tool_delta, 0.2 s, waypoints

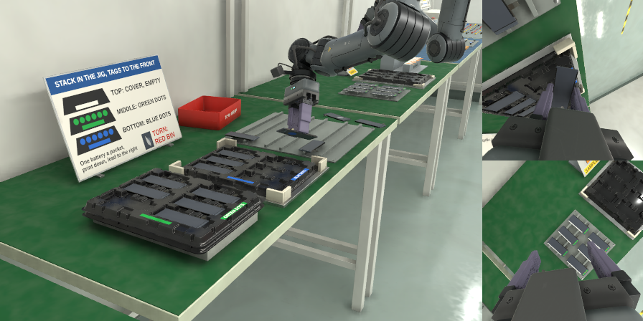R 519 254 2075, -16 88 45, 93 -2 37, 94. L 148 383 1228, -10 83 -54, 44 -45 -78, 37. Base. Camera 481, 0 36 93, 100 -1 0

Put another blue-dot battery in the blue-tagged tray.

R500500500 L458524522493493485490
